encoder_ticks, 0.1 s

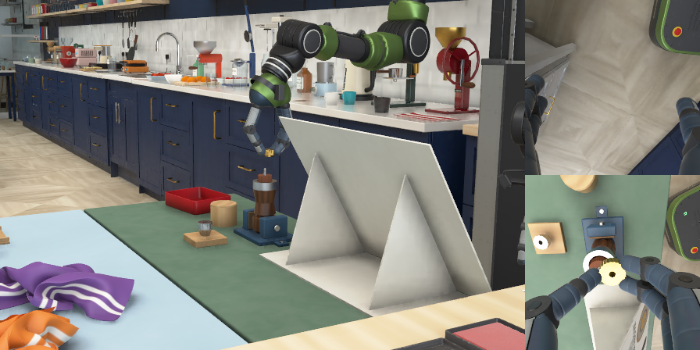R joints 10 6 92 -9 -58 -166, 563 -321 986, 0 0 -100, -93 37 0, 17, tips 0 -19 145, 12 16 147, -12 13 146. L joints 0 19 50 0 -109 0, 477 221 849, 0 0 -100, -100 0 0, 126, tips 0 75 145, 12 -74 147, -12 -74 147. Torso joints 830. Base. Camera 1747 592 1204, -77 -61 -18, -62 79 0
2161,2114,3091,1946,1387,154,17,0,-19,145,12,16,147,-12,13,146,2049,2267,2616,2048,806,2048,126,0,75,145,12,-74,147,-12,-74,147,830,0,0,2048

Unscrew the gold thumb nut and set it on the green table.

2184,2038,3124,1905,1420,221,2,0,-10,142,12,6,143,-12,5,143,2048,2267,2616,2048,806,2048,126,0,75,145,12,-74,147,-12,-74,147,830,0,0,2048
